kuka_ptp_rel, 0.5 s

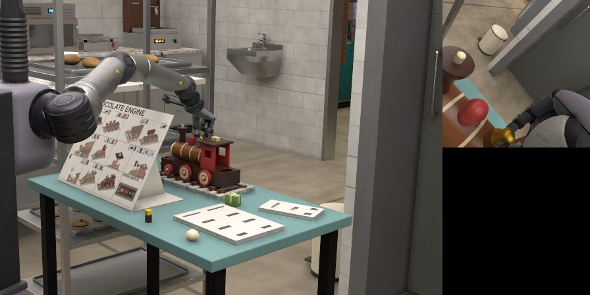R joints 115 -17 -26 51 32 -33 6, 708 -117 157, 1 5 -100, 97 -23 0, 5, tips 13 27 105, 13 53 106, 6 37 56, -8 35 49. Torso joints 829. Base. Camera -1095 -1258 615, 84 50 -22, 51 -86 2

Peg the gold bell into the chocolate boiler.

PTP_REL {A1 -0.22, A2 0.00, A3 0.03, A4 -0.01, A5 -0.03, A6 0.22, A7 0.04}
GRIP(0.0)
